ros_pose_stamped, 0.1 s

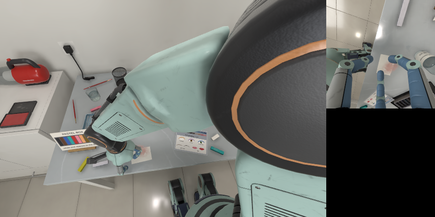R 214 310 75, -4 1 -100, 97 -26 -4, 41, tips 0 -28 147, 25 14 147, -25 14 147. Base. Head -10 56. Camera 53 197 635, 55 -10 -83, -17 -98 0
pose: {position: {x: 0.2143, y: 0.3104, z: 0.0750}, orientation: {x: -0.793, y: -0.609, z: 0.013, w: 0.017}}
gripper: {position: 0.0410}
thumb: {thumb_x: 0.0000, thumb_y: -0.0284, thumb_z: 0.1471}
index: {index_x: 0.0248, index_y: 0.0145, index_z: 0.1468}
middle: {middle_x: -0.0246, middle_y: 0.0142, middle_z: 0.1466}
base: {forward: 0.0000, left: 0.0000, turn_left: 0.000}
head: {pan: -0.176, tilt: 0.976}

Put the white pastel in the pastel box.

pose: {position: {x: 0.2315, y: 0.3660, z: 0.0760}, orientation: {x: -0.745, y: -0.667, z: 0.009, w: 0.009}}
gripper: {position: 0.0412}
thumb: {thumb_x: 0.0000, thumb_y: -0.0285, thumb_z: 0.1471}
index: {index_x: 0.0245, index_y: 0.0145, index_z: 0.1468}
middle: {middle_x: -0.0247, middle_y: 0.0142, middle_z: 0.1466}
base: {forward: 0.0000, left: -0.0002, turn_left: 0.000}
